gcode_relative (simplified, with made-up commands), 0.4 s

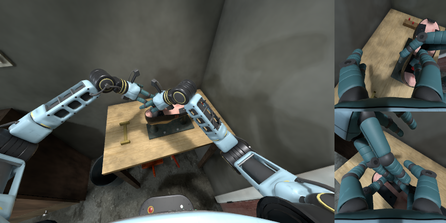R 527 39 210, 47 57 -67, 78 -63 0, 73, tips 19 -53 133, 19 36 133, -19 12 130, -19 -13 130. L 580 64 223, 43 -57 -69, -80 -60 0, 112, tips 19 66 131, 19 -66 131, -19 -66 131, -19 66 131. Base. Head -5 49. Camera 132 -6 598, 66 -5 -75, -8 -100 0

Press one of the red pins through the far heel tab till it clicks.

T1 G91 G1 X-0.1 Y0.7 Z-3.1 A0.0 B0.0 C0.0 S72.4
T2 G91 G1 X0.0 Y0.1 Z-6.8
